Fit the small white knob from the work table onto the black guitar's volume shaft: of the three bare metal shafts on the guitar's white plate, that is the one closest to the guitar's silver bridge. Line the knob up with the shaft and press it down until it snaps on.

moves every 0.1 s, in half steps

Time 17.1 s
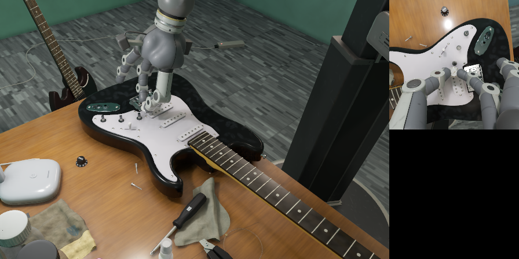C543 R481618404474595485454501589011t500481676i530595676m500516678r470595675e566483388

R507492512486500514500
R505496506
hold
hold
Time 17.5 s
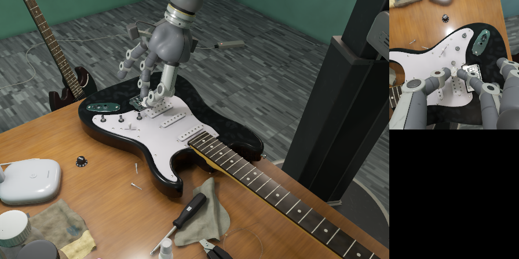C543 R482616405468592479453503588011t500481676i530595676m500516678r470595675e567480396

R500502500
hold
hold
R495500497
R489504493
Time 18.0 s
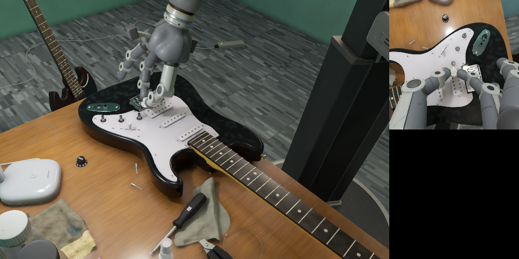C543 R482617405468592479454504588011t500481676i530595676m500516678r470595675e567480396

R481510489498500501500
R477514487
R485518491
R495518494
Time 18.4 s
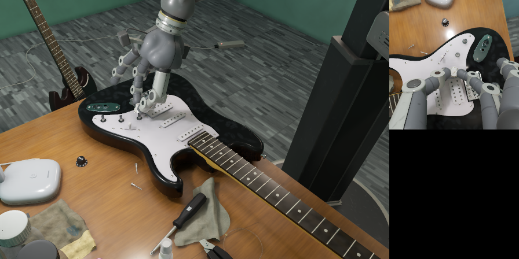C543 R478619403468592479453504588011t500481676i530595676m500516678r470595675e564484395

R499514498
R500512500
R500510500
R502508499
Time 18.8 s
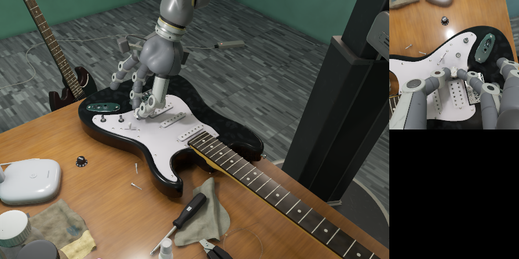C543 R478623402468592479453504588011t500481676i530595676m500516678r470595675e563486395

R500508500
R500508500
hold
hold
